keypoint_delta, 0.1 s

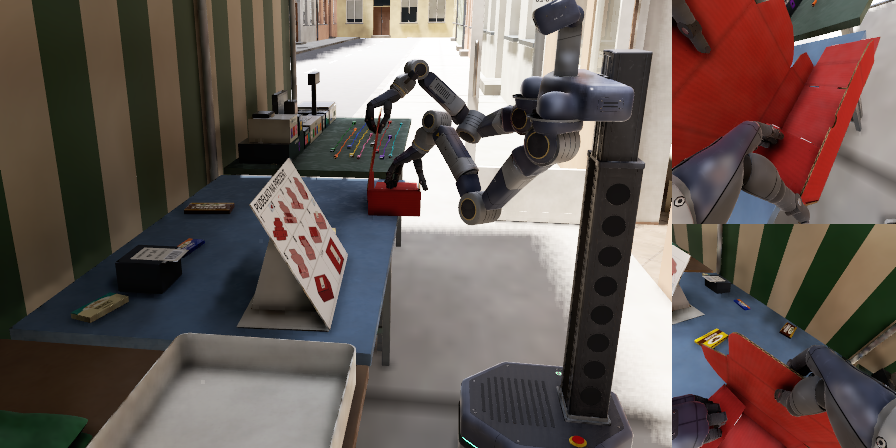R 132 342 2017, -9 96 -25, -99 -11 -6, 0, tips 15 41 124, 23 54 125, 4 52 125, -13 49 122, -28 50 109. L 228 505 1917, 5 100 -5, 78 -7 -63, 96, tips 16 12 123, 21 -105 124, 4 -106 126, -13 -107 122, -28 -103 103. Base. Camera 1398, 0 31 95, 100 1 0

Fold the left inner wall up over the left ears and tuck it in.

R499506500502501499502501499t496528486i497483492m500495498r502497499l500500500 L492502496492496480516503505t500500500i500499500m500504500r500500500l500499500 B500500500
